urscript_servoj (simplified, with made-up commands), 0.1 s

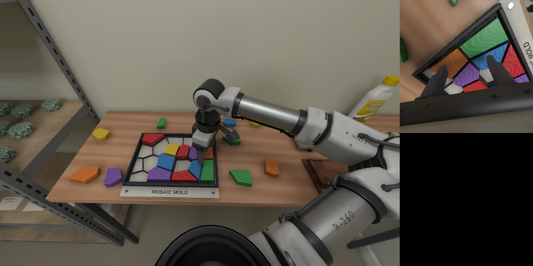R joints 58 102 -77 130 -72 91 -2, 585 59 70, -1 2 -100, -97 25 1, 72. Torso joints 611. Base. Camera 250 15 502, 69 13 -71, 19 -98 0
servoj([1.0172, 1.7775, -1.3439, 2.2764, -1.2569, 1.5927, -0.0305])
rq_move(87)
set_torso([0.611])
set_base([0.000, 0.000, 0.0000])

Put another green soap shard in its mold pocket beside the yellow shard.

servoj([1.2104, 1.7790, -1.3233, 2.3346, -1.2384, 1.5986, 0.1338])
set_base([0.000, 0.000, 0.0001])
